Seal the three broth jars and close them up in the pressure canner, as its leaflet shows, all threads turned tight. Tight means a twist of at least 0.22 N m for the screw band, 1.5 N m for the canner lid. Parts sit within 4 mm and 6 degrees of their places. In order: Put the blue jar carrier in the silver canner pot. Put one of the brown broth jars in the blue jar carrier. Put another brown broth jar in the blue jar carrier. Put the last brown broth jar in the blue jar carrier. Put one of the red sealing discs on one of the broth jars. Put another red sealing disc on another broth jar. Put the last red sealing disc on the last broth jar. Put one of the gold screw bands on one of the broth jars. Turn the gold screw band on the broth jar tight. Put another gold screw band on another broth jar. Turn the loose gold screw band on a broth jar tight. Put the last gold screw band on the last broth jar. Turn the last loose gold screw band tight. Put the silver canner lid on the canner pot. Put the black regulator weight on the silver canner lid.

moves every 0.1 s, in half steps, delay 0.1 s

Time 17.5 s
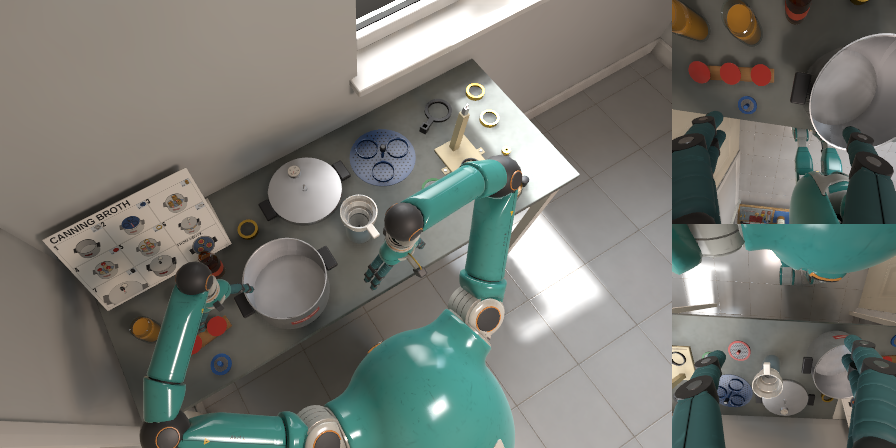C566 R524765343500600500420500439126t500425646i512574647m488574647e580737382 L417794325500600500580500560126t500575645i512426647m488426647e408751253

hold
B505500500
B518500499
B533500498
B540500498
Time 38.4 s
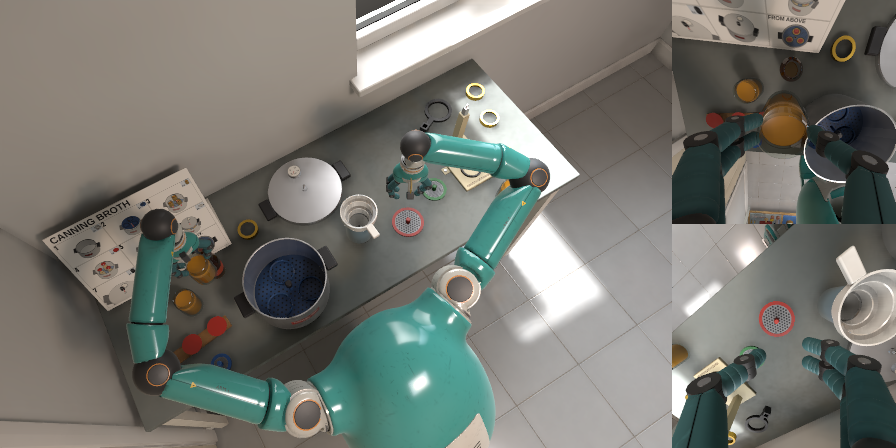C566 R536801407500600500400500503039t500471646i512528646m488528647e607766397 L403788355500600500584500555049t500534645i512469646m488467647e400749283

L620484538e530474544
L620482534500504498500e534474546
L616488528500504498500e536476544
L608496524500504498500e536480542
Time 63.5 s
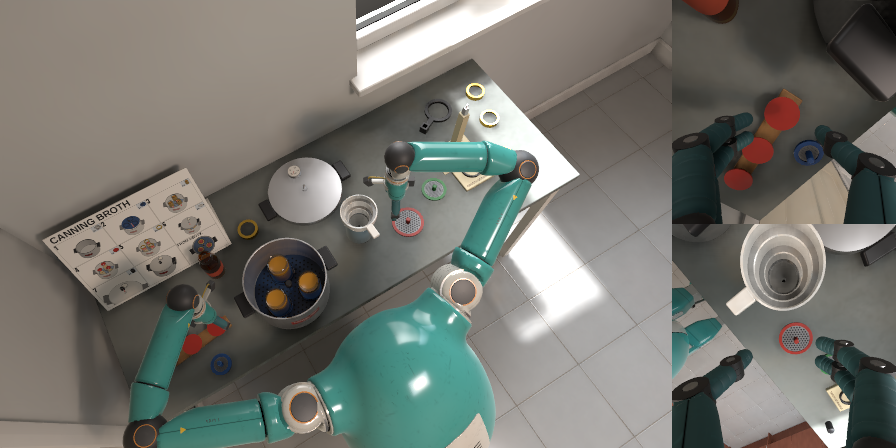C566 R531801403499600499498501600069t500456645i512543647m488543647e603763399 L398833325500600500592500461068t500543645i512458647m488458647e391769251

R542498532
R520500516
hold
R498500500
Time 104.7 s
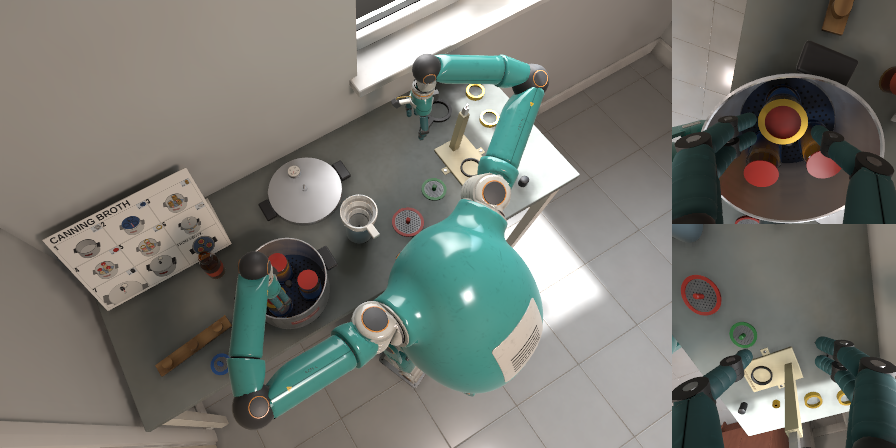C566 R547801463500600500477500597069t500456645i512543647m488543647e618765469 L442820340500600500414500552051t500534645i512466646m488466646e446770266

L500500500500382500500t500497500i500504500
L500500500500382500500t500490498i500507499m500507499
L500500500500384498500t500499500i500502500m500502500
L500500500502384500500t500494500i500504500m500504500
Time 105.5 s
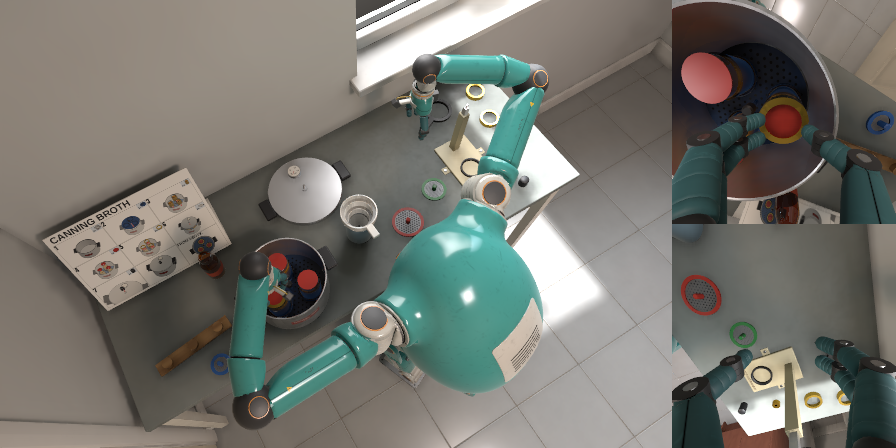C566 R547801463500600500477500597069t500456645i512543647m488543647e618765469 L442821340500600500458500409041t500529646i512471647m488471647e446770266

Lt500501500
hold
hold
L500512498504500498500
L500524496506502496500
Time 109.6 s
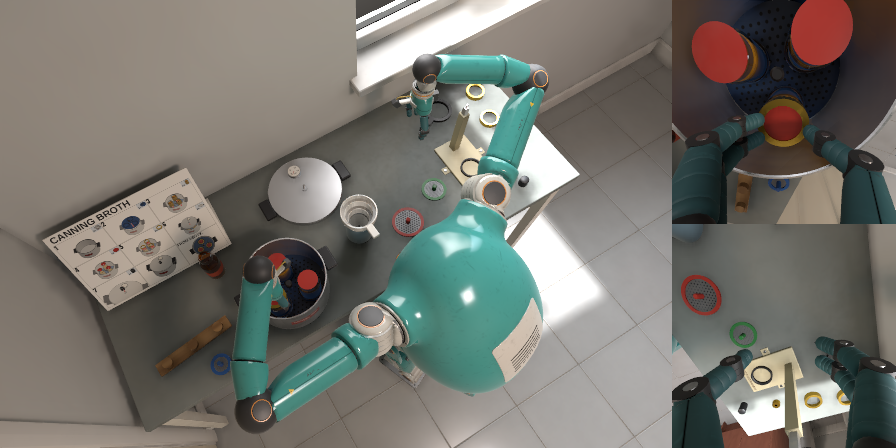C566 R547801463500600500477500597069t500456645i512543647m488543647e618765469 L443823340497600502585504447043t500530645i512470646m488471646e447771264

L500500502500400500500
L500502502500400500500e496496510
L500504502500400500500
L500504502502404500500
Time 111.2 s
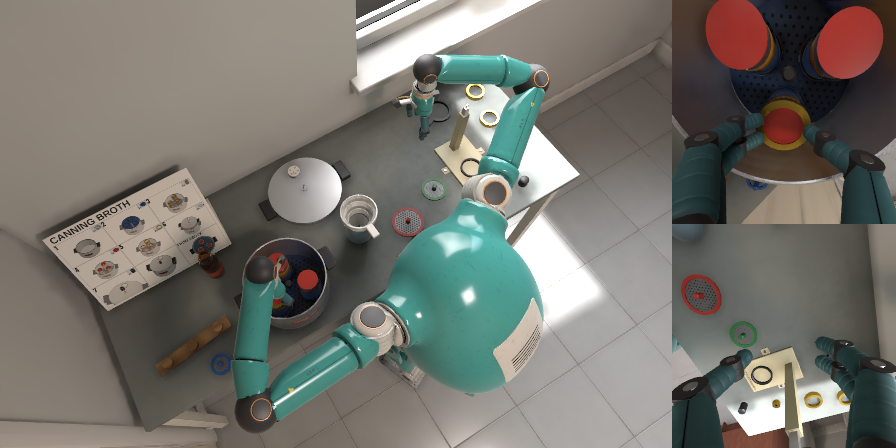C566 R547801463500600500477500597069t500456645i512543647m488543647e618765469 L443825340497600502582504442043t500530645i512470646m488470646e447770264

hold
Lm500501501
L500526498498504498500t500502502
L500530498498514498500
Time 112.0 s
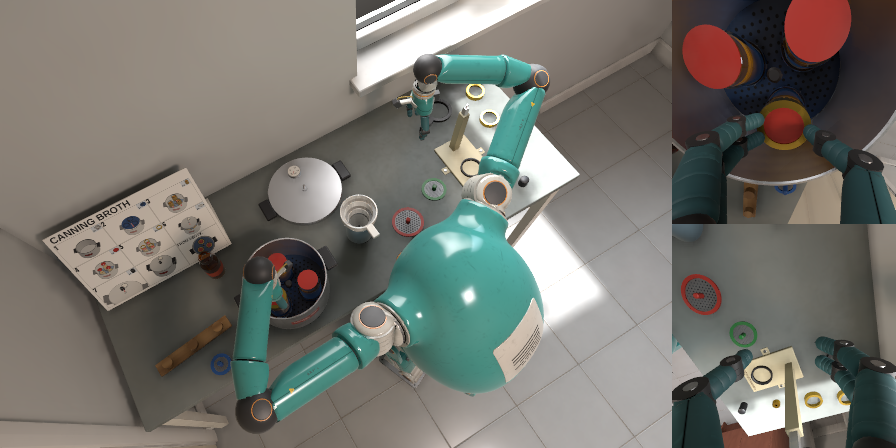C566 R547801463500600500477500597069t500456645i512543647m488543647e618765469 L442825340497600502565503424043t500530646i512471647m488471647e447770264

L500534494498552498500m500500501
L500534494496552498500
L500534496496550498500
L500534496496534498500
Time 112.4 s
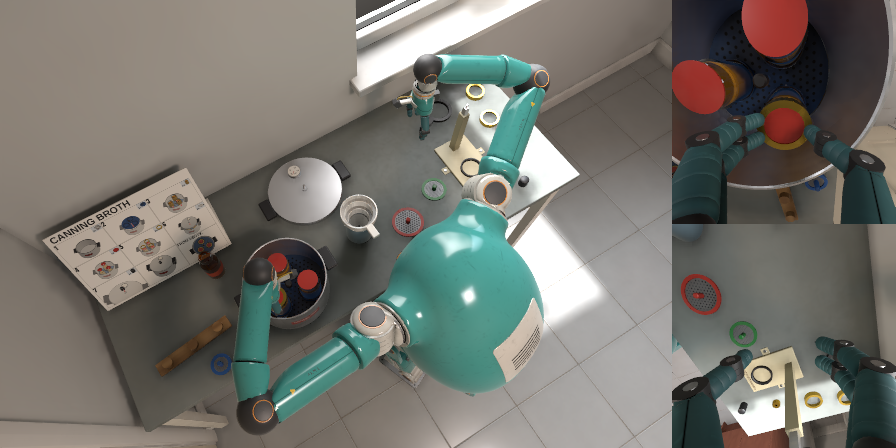C566 R547801463500600500477500597069t500456645i512543647m488543647e618765469 L442825339498600503530504405043t500531645i512471646m488471646e448770263

Lt500502502m500499501
hold
hold
R498480504t500497500i500503500m500503500 L500512496494504496500i500501501m500499501
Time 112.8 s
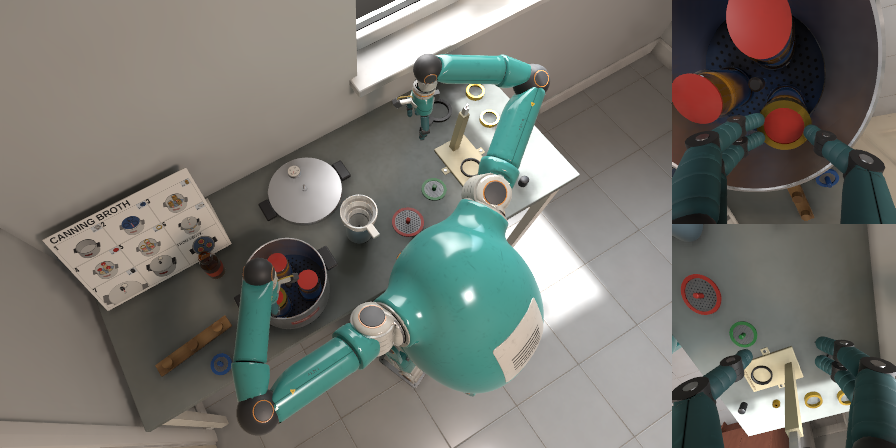C566 R547801463500600500477500597069t500456645i512543647m488543647e618765469 L442825339498600503525504403043t500531645i512471646m488471647e448770263

R500460510500498498500 L500488496
R510460530500484500500i500503500m500503500 L500454498496502498500i500501501m500499501
R526476554500468500500 L502426500498496500500t500500499m500500499
R542502580500446500500 L500430502498464500500t500498498i500499499
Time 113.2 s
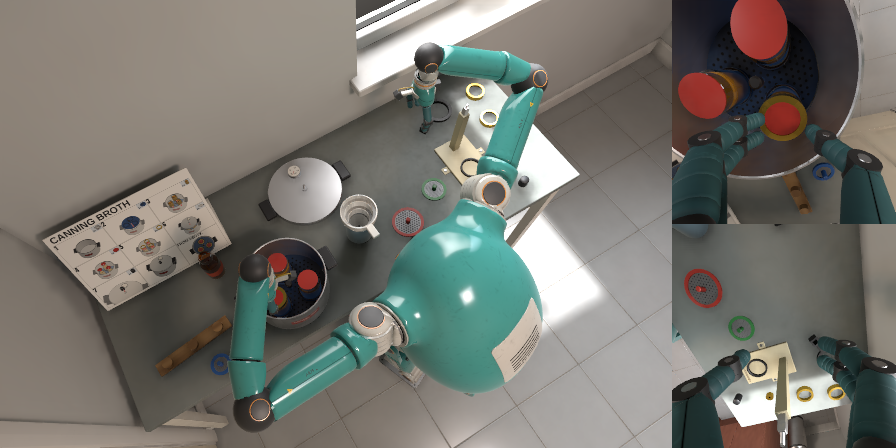C566 R550794470500600500466500594075t500454645i512545647m488545647e618765468 L442816339499600500526501403045t500533647i512471648m488470647e447770265

R550524598502428498500 L494448504500428500500
R558532604502420498500 L492458504500408498500e494492512
R562532600500418500500 L492462502500404498500
R568534598500416500500 L492462502500406500500
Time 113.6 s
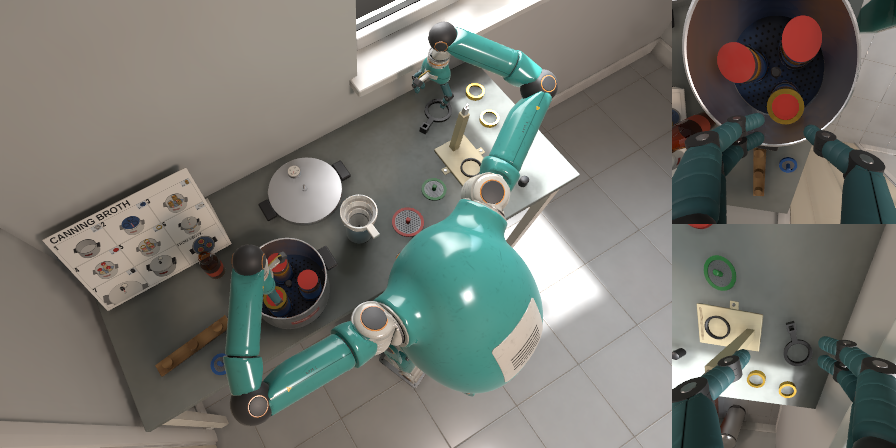C566 R560798489500600499425501567075t500453645i512546647m488546647e624768466 L441807339500600500571500430043t500531645i512470646m488470646e445769268

R574536596502416498500 L492468502500414500500
R578534590502418498500 L496478504500444500500
R582532586502418500500 L498492502500478500500
R588532582502418500500
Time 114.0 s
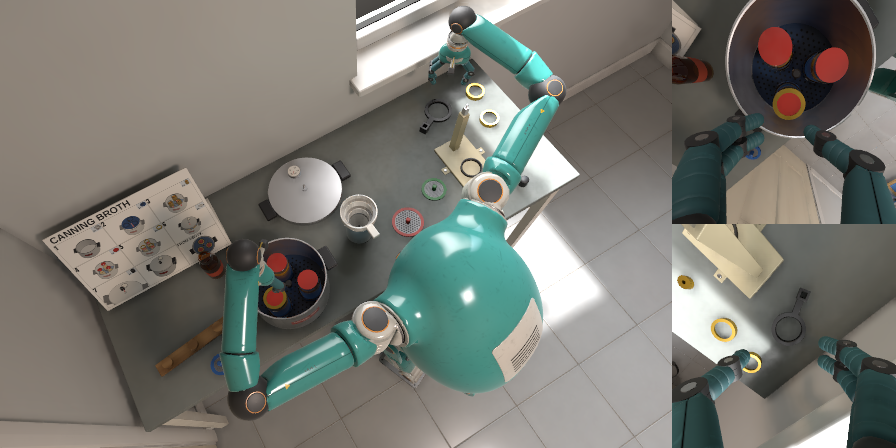C566 R579807511500600499400500504075t500453645i512546647m488546647e631771463 L440801340500600500597500474043t500531645i512470646m488470646e444768270

R592534576502418498500
R592540570502416498500e510510496
R590552564500416498500e508512496
R574570550500434500500e506510498
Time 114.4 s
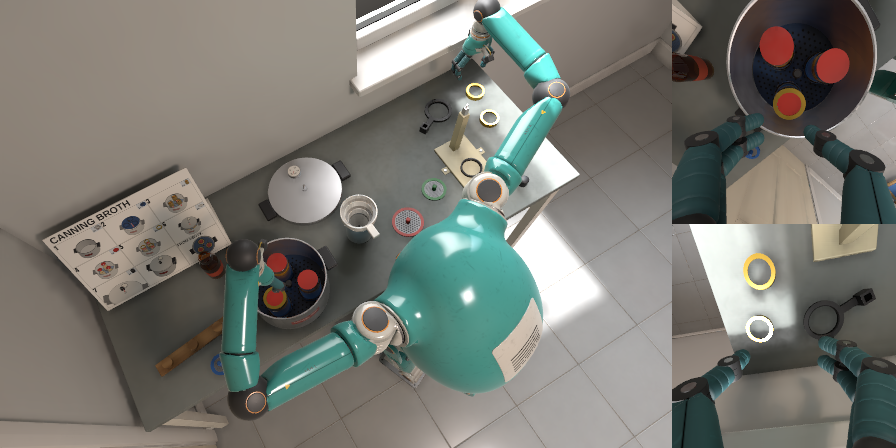C566 R596814525500600500412500452075t500453645i512546647m488546647e633772462 L440801340500600500597500474043t500531645i512470646m488470646e444769270

R550592534502464500500e506508500
R528592518502484500500
R512572506
R504544502
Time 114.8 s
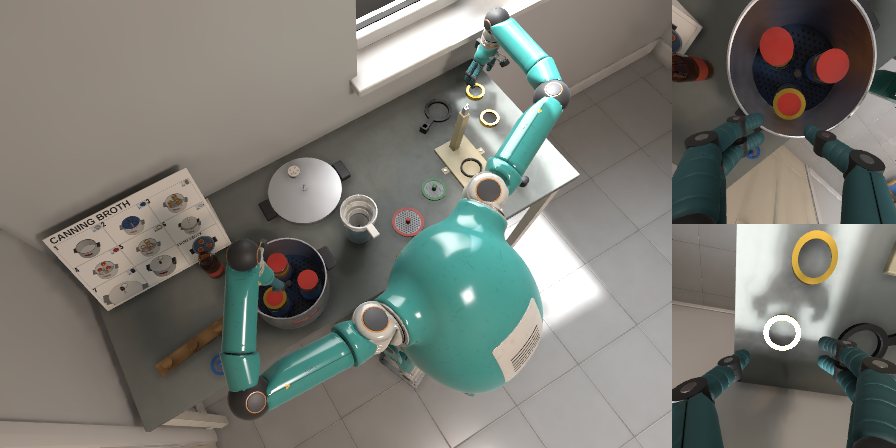C566 R606834531500600500427500431075t500453645i512546647m488546647e634774462 L440801340500600500597500474043t500531645i512470646m488470646e444769270

R500518500
hold
hold
hold
R500518500
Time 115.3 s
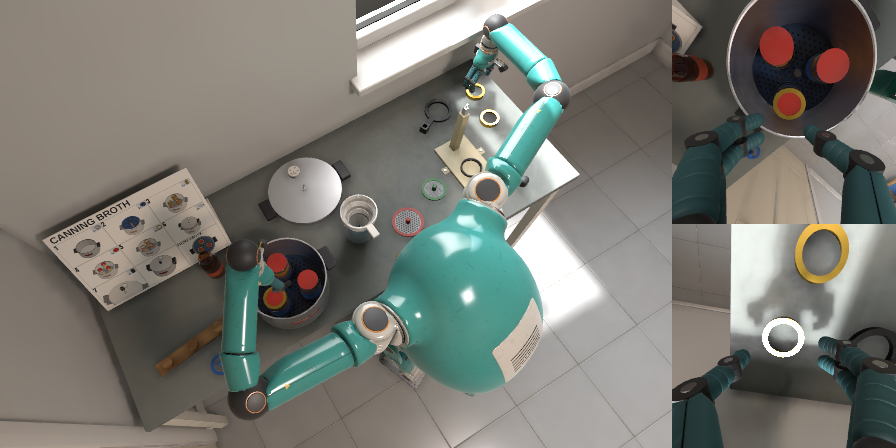C566 R606836531500600500427500431075t500453645i512546647m488546647e634774462 L440801340500600500597500474043t500531645i512470646m488470646e444769270

R500536502
R500550502
R500554500
R500548498
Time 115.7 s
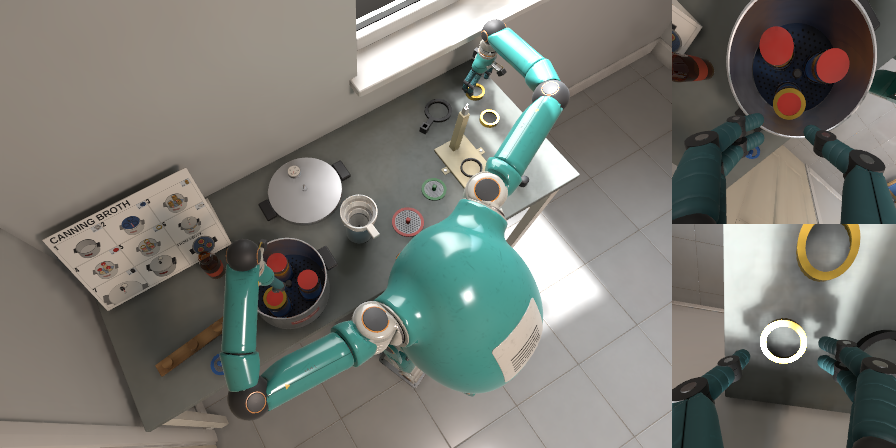C566 R606844531500600500427500432075t500453645i512546647m488546647e633774463 L440801340500600500597500474043t500531645i512470646m488470646e444769270

R502536500
R500518500
R500506500
hold
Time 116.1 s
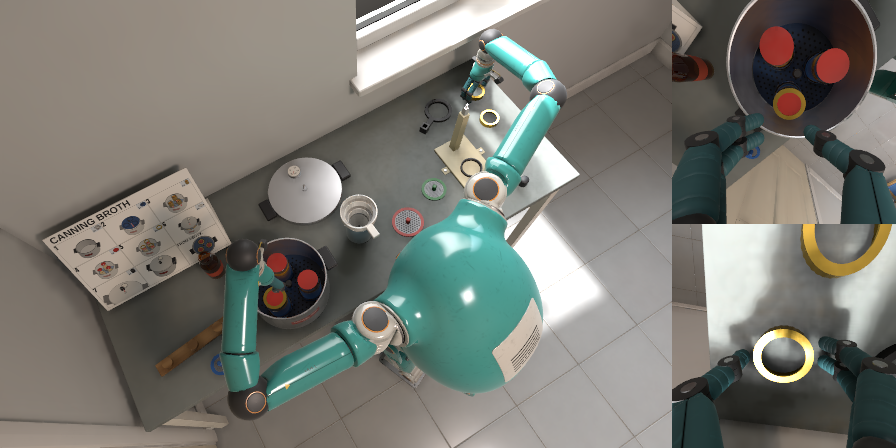C566 R606850531500600500427500432075t500453645i512546647m488546647e632775463 L440801340500600500597500474043t500531645i512470646m488470646e444769270

hold
Rt500505500i500495500m500495500
hold
Rt500505500i500495500m500495500
Rt500505500i500495500m500495500
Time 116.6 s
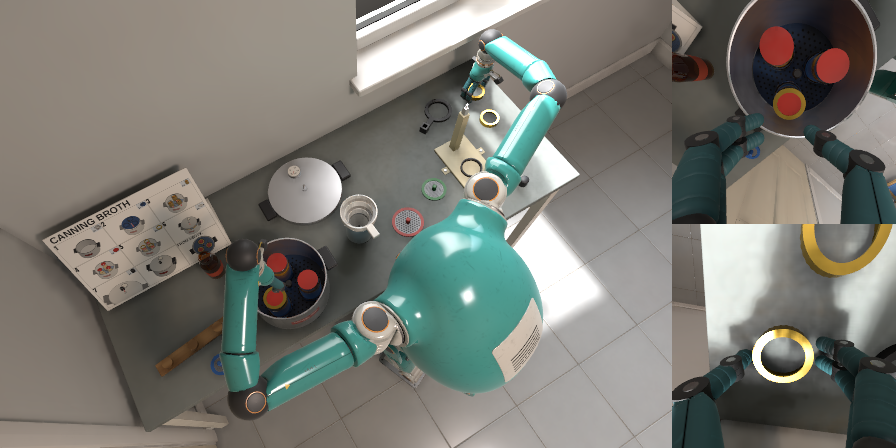C566 R606851531500600500427500432067t500458645i512541647m488542647e632775463 L440801340500600500597500474043t500531645i512470646m488470646e444769270

Rt500505500i500495500m500495500
Rt500505500i500495500m500495500
Rt500501500i500495500m500495500
Rt500504500i500497500m500497500
Rt500514498i500491499m500490499
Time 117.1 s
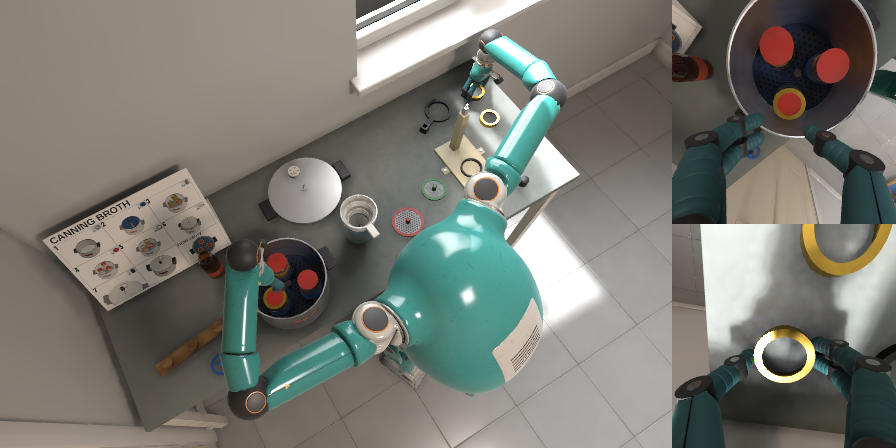C566 R606850531500600500427500432060t500460646i512537647m488538647e632775463 L440801340500600500597500474043t500531645i512470646m488470646e444769270

Rt500524494i500484497m500484497
R500494500t500526493i500481496m500481496
R500484500t500525493i500479496m500479496
R500468500
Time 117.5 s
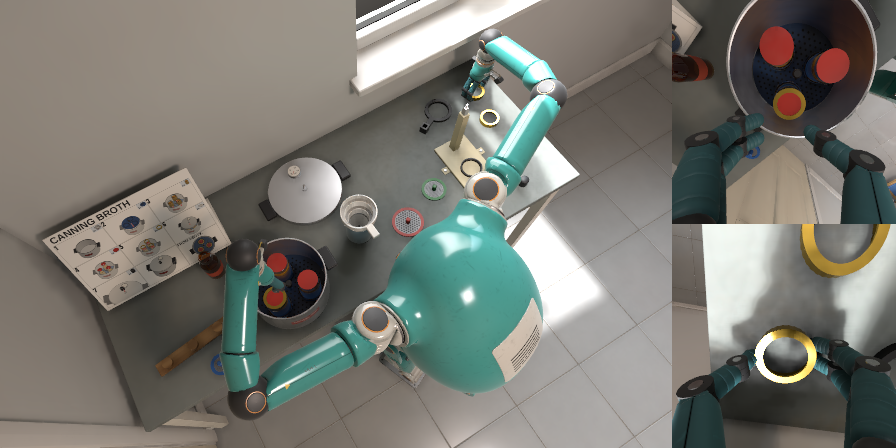C566 R606850531500600500427500432056t500464645i512537647m488538647e632775463 L440801340500600500597500474043t500531645i512470646m488470646e444769270

R500452500
R500436500
R500426500
R498432500
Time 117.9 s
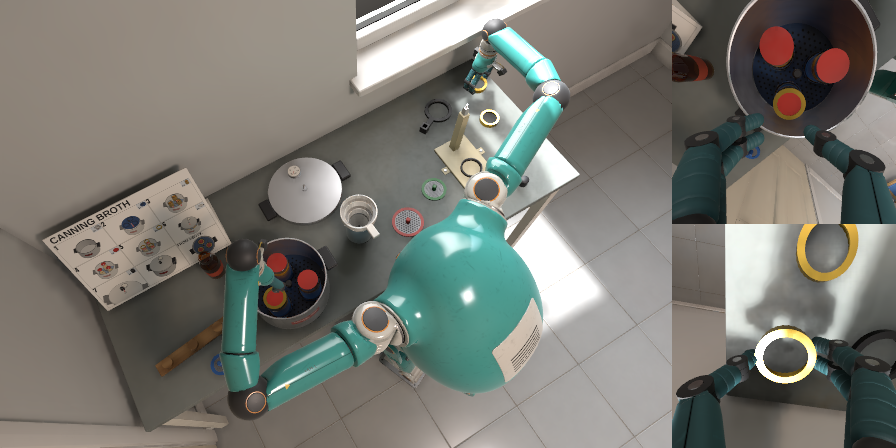C566 R606836531500600500427500432056t500464645i512537647m488537647e634774462 L440801340500600500597500474043t500531645i512470646m488470646e444769270

R498450502
R500470502
hold
hold
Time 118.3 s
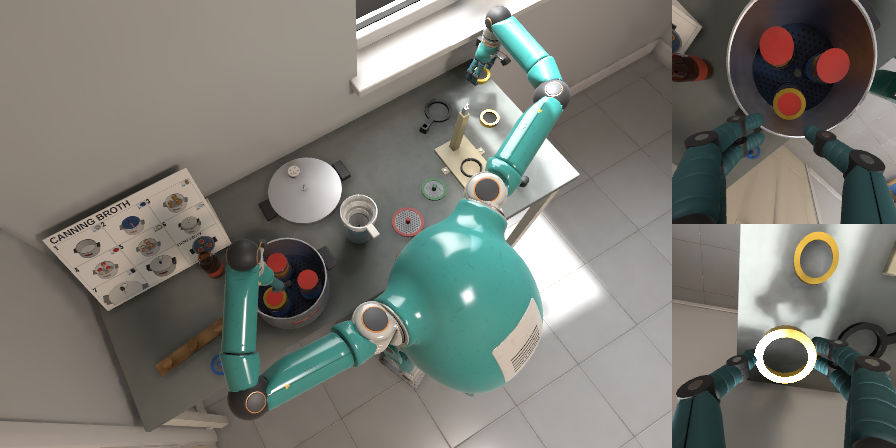C566 R606828531500600500427500431056t500464645i512537647m488537647e634773462 L440801340500600500597500474043t500531645i512470646m488470646e444769270

hold
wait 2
B501503500
B502509500
B502516500
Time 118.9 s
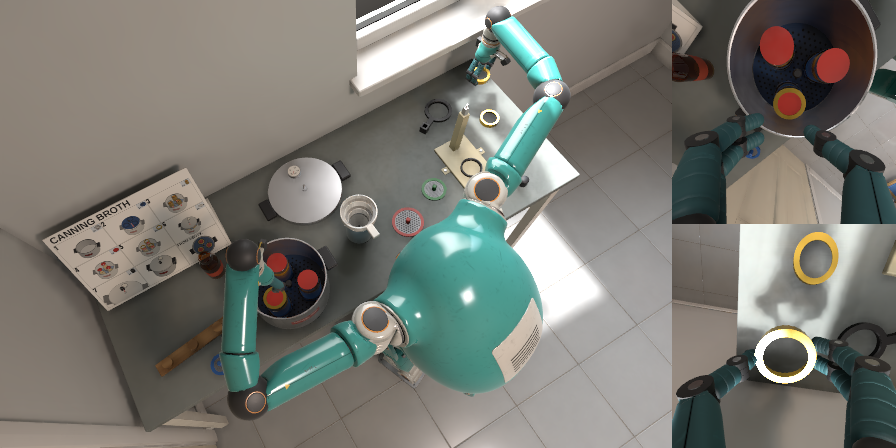C566 R605829531500600500427500431056t500464645i512537647m488537647e632773461 L439801339500600500597500474043t500531645i512470646m488470646e442769269

B503521500
B505526500
B506530500
B506532499
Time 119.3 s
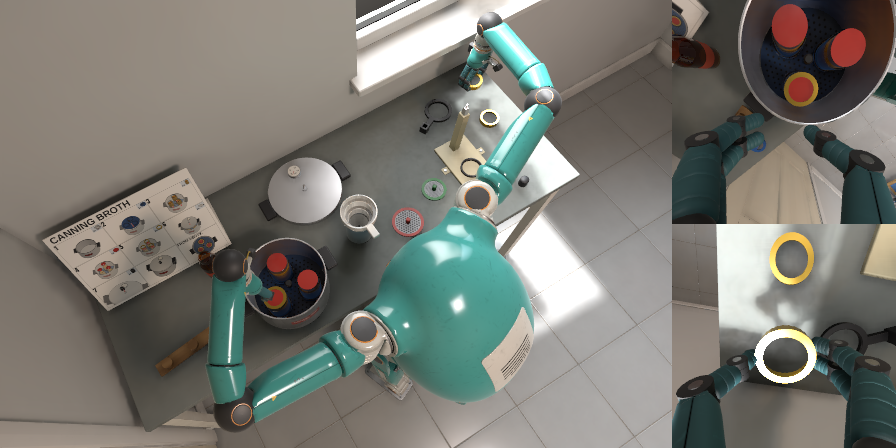C566 R598829525500600500427500431056t500464645i512537647m488537647e626773456 L432801333500600500597500474043t500531645i512470646m488470646e437769264

R498498498 B506534499
B506535500
B506535500
B506533500
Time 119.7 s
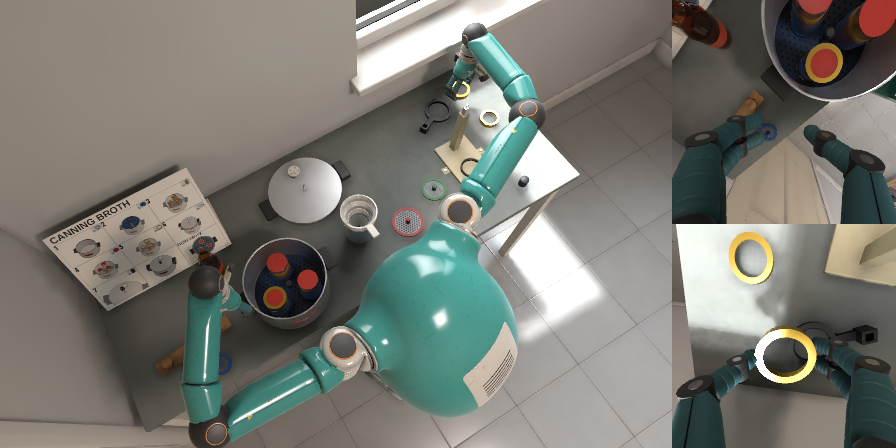C566 R584828514500600500427500432056t500464645i512537647m488537647e612773444 L418801323500600500596500474043t500531645i512470646m488470646e422769253

B505530500
B504526500
B504521499
B503515499
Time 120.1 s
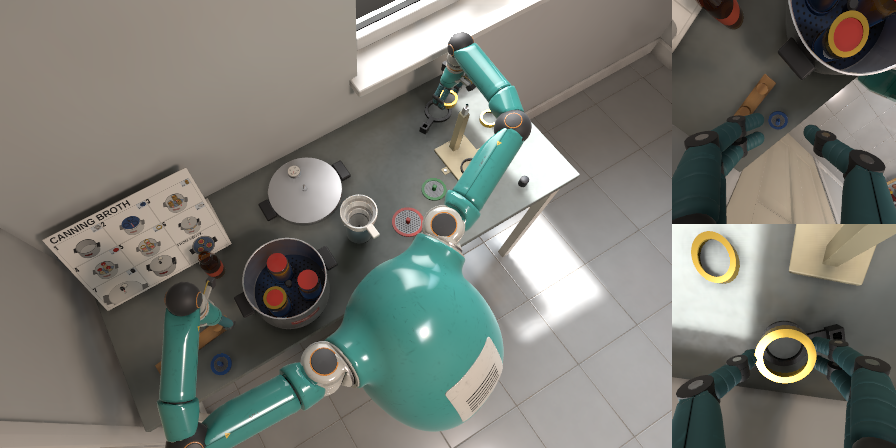C566 R575828506500600500427500432056t500464645i512537647m488537647e603773437 L409801315500600500596500474043t500531645i512470646m488470646e413769245

B502510500
hold
hold
hold
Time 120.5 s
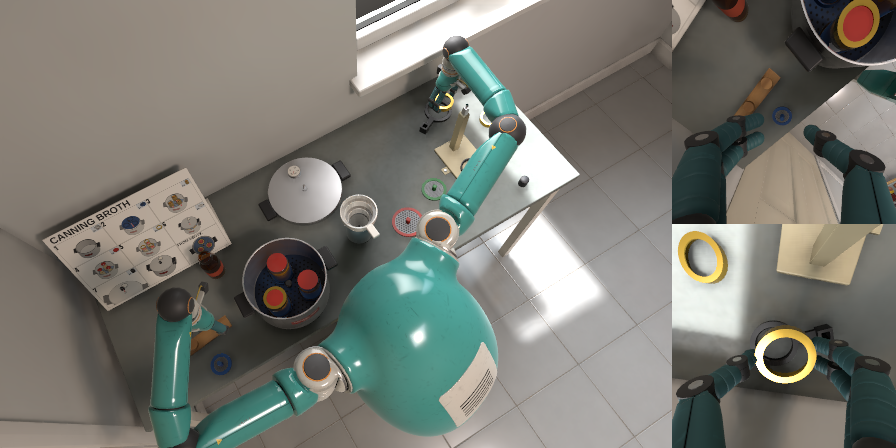C566 R573828505500600500427500432056t500464645i512537647m488537647e601773435 L407801314500600500596500474043t500531645i512470646m488470646e410769244

hold
hold
hold
hold
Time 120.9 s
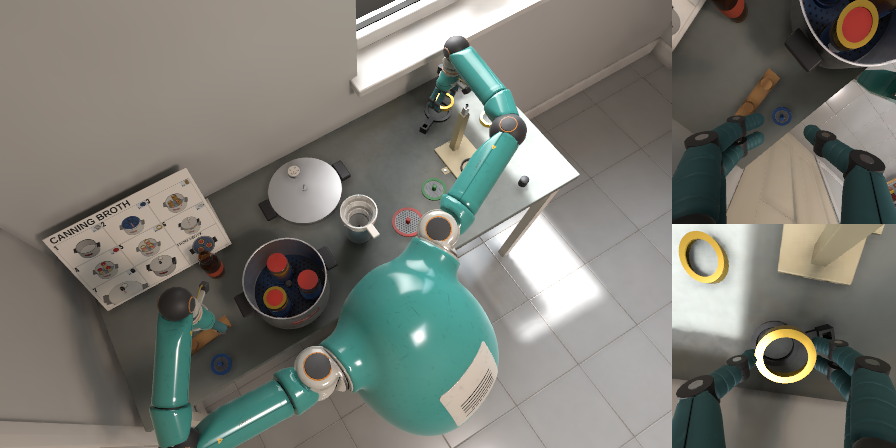C566 R573828505500600500427500432056t500464645i512537647m488537647e601773435 L407801314500600500596500474043t500531645i512470646m488470646e411769244

hold
R498480498
R494456496
R480434484
R462422470
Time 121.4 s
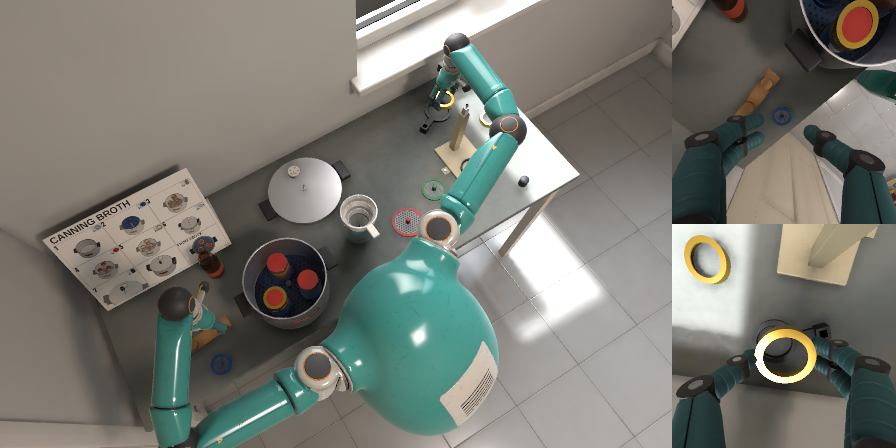C566 R573822504500600500427500432056t500464645i512537647m488537647e601772435 L407801314500600500596500474043t500531645i512470646m488470646e410769244

R440428452500498500500
R422444436
R410462428498496500500
R406476424498494500500
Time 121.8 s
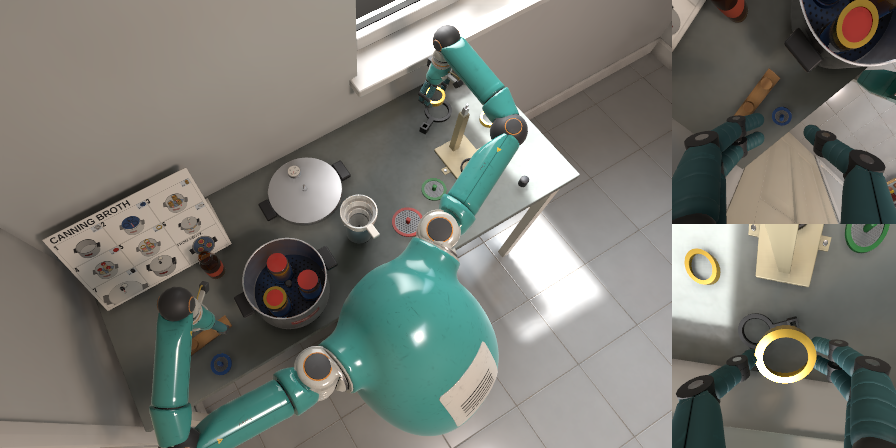C566 R559808492500600501428501431056t500464645i512537647m488537647e601771435 L407801314500600500596500474043t500531645i512470646m488470646e410769244

R404486420498494500500
R404490418498496502500
R404492418498496502500
R404492418498494502500
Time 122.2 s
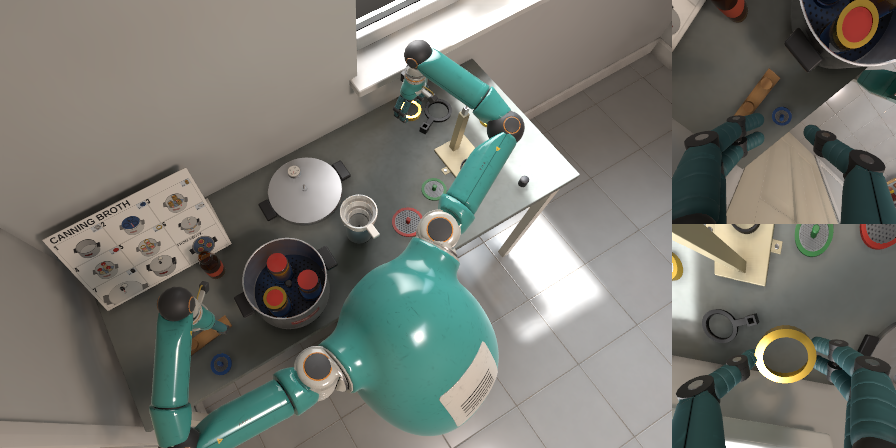C566 R541805477500600501431501428056t500464645i512537647m488537647e598770436 L407801314500600500596500474043t500531645i512470646m488470646e410769244

R406492416498494502500
R408492416498494502500
R410492414e440482524
R412490412498496500500e434478522
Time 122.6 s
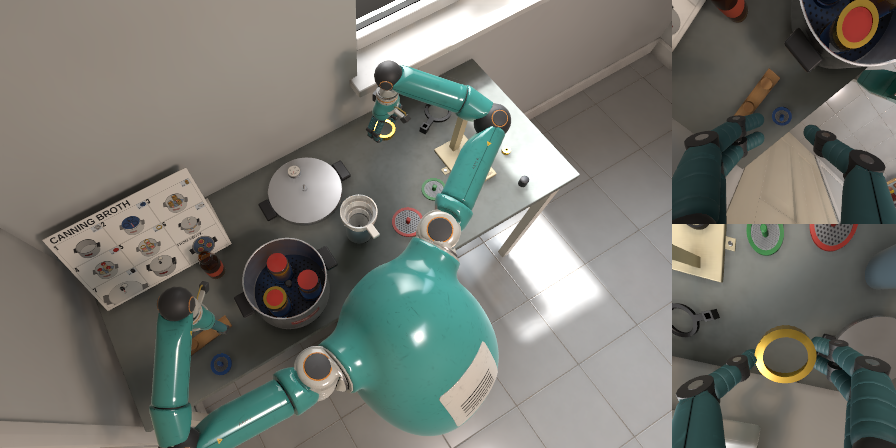C566 R520803459500600501434501425056t500464645i512537647m488537647e589768441 L407801314500600500596500474043t500531645i512470646m488470646e410769244

R414488412498494500500e426476520
R414492410498494500500e420474516
R414492410498494502500
R416490408
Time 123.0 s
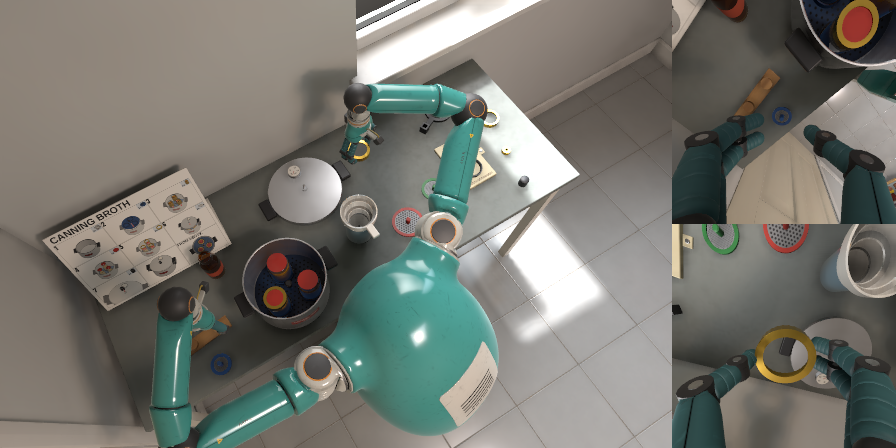C566 R501801440501600501436501423056t500464645i512537647m488537647e573763446 L407801314500600500596500474043t500531645i512470646m488470646e410769244

R418490406498496502500
R420490406500494500500
R422490406498494500500e398470482
R422490406498494502500e400468472
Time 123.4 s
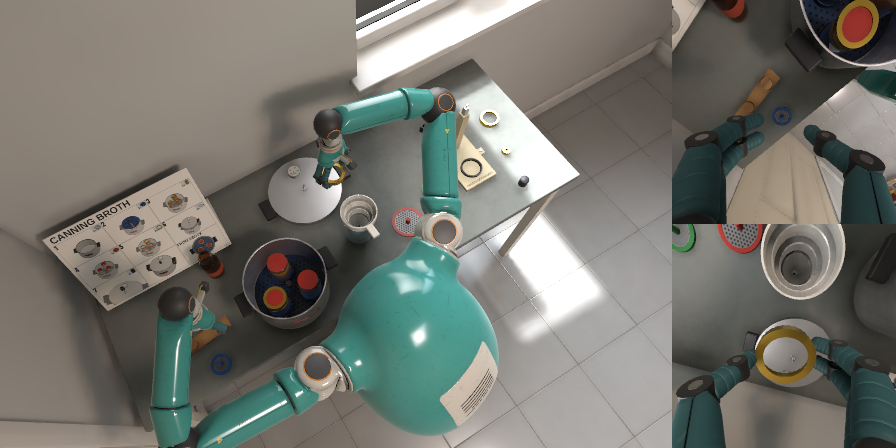C566 R481798417501600501440501420056t500464645i512537647m488537647e545756445 L407801314500600500596500474043t500531645i512470646m488470646e410769244

R424492404500494502500e400474466
R424492402e398478458
R426490400498496500500e402478448
R428490400498494502500e406480440
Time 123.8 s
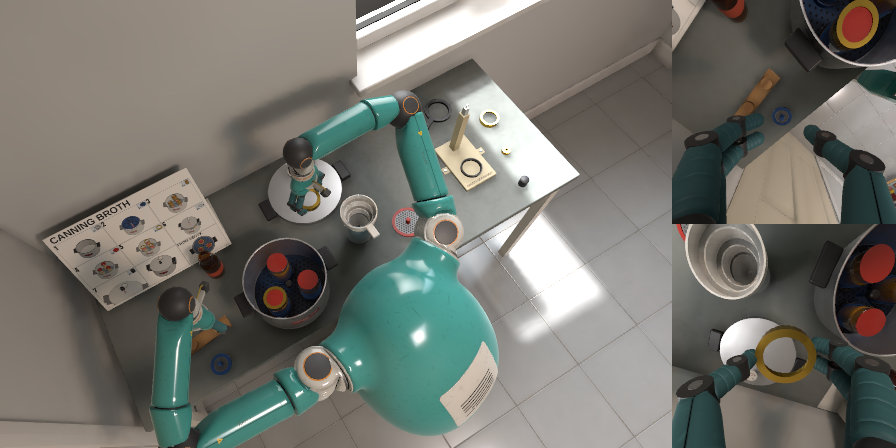C566 R465796396501600501442501418056t500464645i512537647m488537647e523750435 L407801314500600500596500474043t500531645i512470646m488470646e410769244

R430498404500494502500e412486436
R432508406500496502500e416494434
R438526414500496502500e424504438
R446544424e434514446
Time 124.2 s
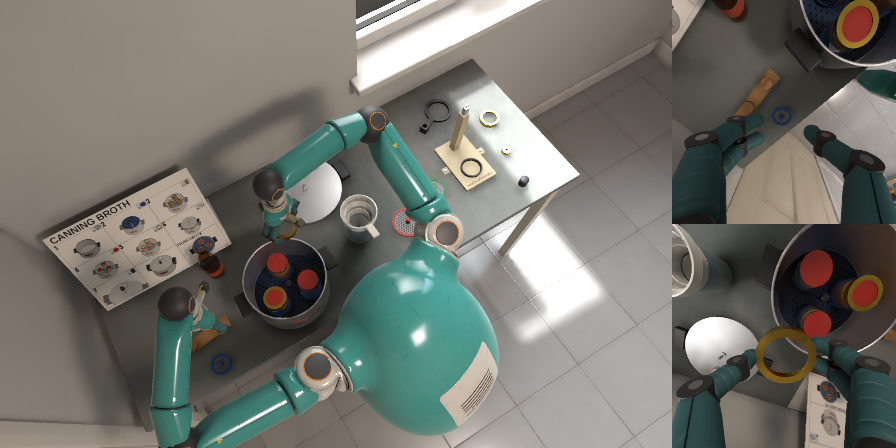C566 R449797375500600500446501416056t500464645i512537647m488537647e504749421 L407801314500600500596500474043t500531645i512470646m488470646e410768244

R460566446498498500500e450526466
R476578466e466534486
R490572484e480532500
R498556496e490524506
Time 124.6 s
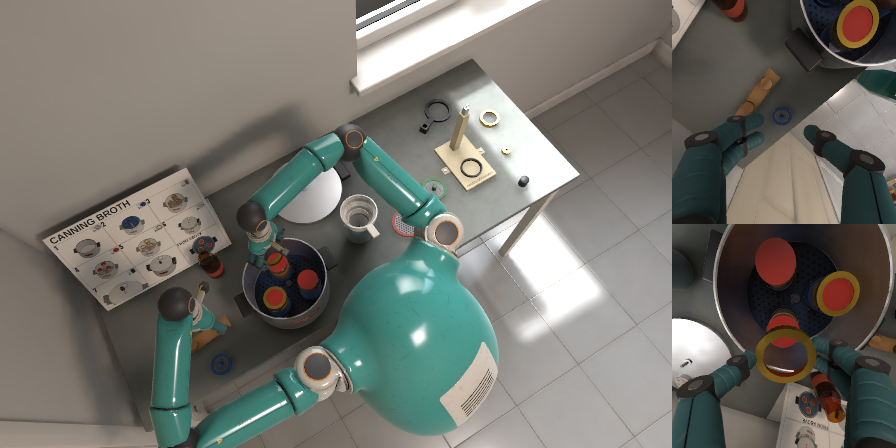C566 R442811365501600500447501415056t500464645i512537647m488537647e495755416 L407801314500600500596500474043t500531645i512470646m488470646e410769244

R500530500
hold
hold
hold
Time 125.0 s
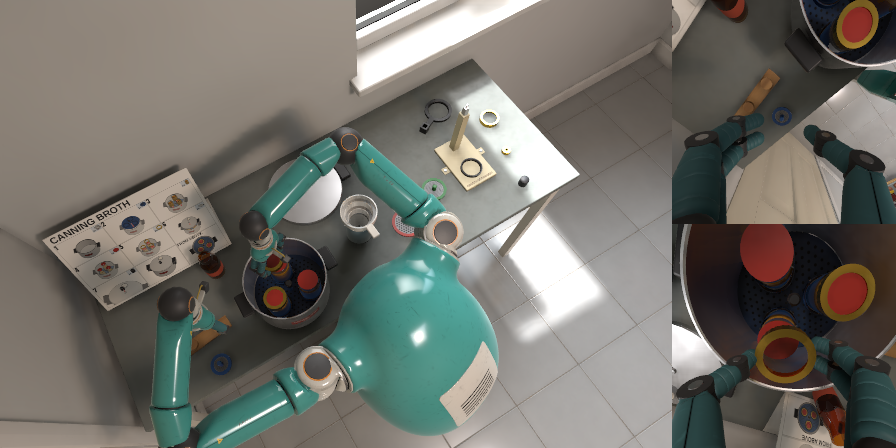C566 R441817365500600500447500415056t500464645i512537647m488537647e495757417 L407801314500600500596500474043t500531645i512470646m488470646e410769244

hold
R508516506
R514532510
R510534510
R504530504
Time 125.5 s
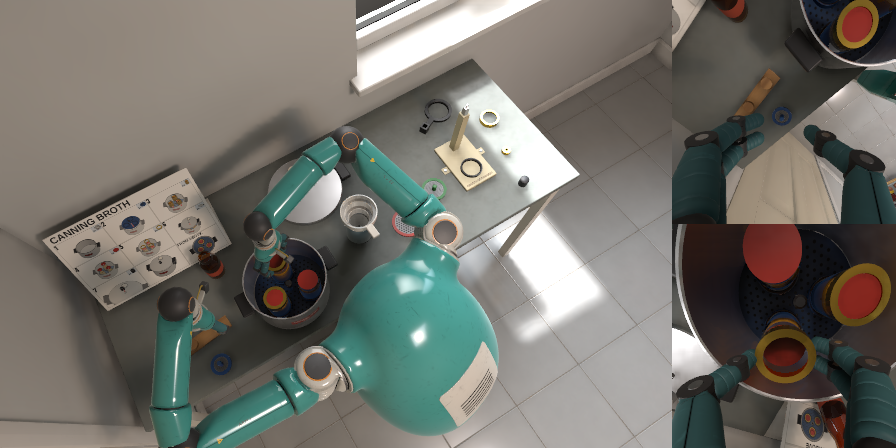C566 R443821366500600500447500415056t500464645i512537647m488537647e495758419 L407801314500600500596500474043t500531645i512470646m488470646e411769244

R502526500
R500522498500506500500
R500514500500534500500
R500510500500566500500e502484492
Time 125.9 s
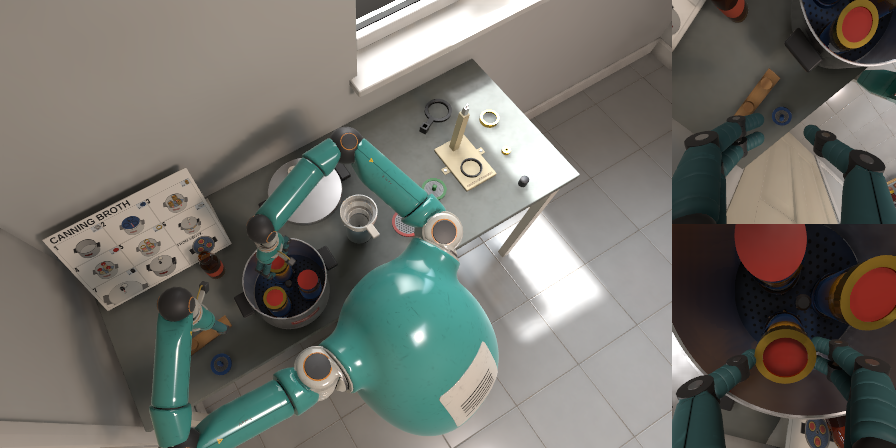C566 R443826366500600500438500422056t500464645i512537646m488537646e495761420 L407801314500600500596500474043t500531645i512470646m488470646e411769244

R500510500500582498500e504478490
R500510500500586498500e502482490
R500510500500588498500e502484490
R500510500500582498500e502484490
